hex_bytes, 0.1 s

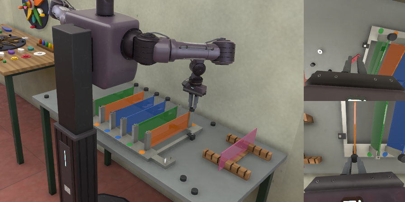R 252 748 1515, 0 100 0, -78 0 62, 16. L -202 710 1827, 0 100 0, 78 0 -63, 16. Base. Camera 891, 2 44 90, 100 -6 0

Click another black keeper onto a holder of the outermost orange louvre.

800800840800800800D9F800800800800800800DAC800800800
